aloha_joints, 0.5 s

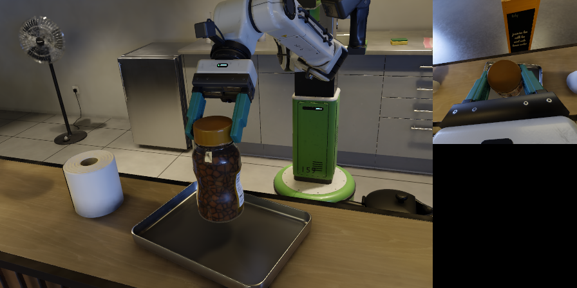R joints -26 98 55 45 -55 -72 164, 1124 32 1280, 76 4 -64, 4 -100 0, 64. Torso joints 415. Camera 1640 271 1528, -82 -38 -43, -38 92 -9
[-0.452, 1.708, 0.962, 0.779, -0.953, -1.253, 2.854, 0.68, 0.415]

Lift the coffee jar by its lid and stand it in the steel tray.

[-0.470, 1.694, 0.994, 0.812, -0.968, -1.236, 2.828, 0.50, 0.415]
